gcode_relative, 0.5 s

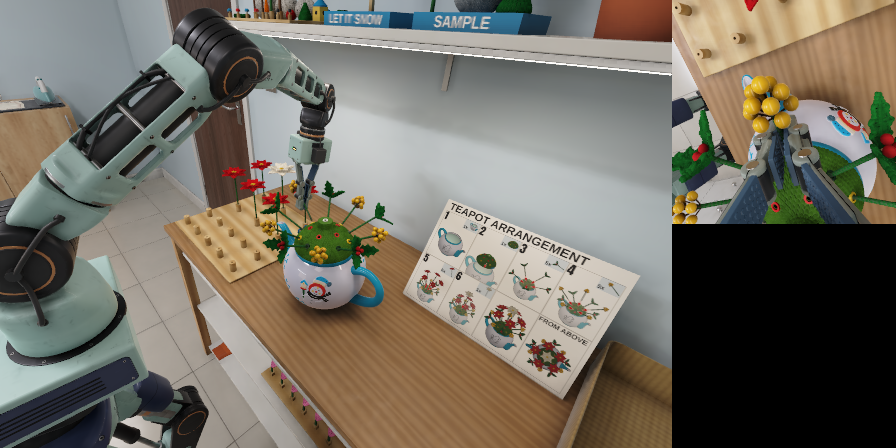R 557 150 240, -18 1 -98, 98 0 -18, 2. Base. Camera 136 -513 666, 54 65 -53, 78 -62 4

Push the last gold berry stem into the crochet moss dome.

G91 G1 X-0.7 Y-7.4 Z-5.5 A0.0 B0.0 C0.0 S0.0
